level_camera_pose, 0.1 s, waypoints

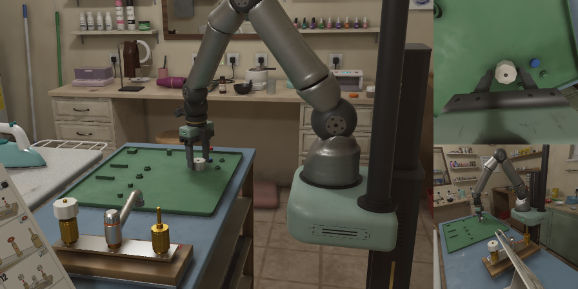R -72 508 1358, 0 100 0, 66 0 75, 59. Base. Camera 538, -1 32 95, 100 3 0
R482627589500600500566500575059 B500500500

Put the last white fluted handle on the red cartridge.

R482628589500600499566500575059
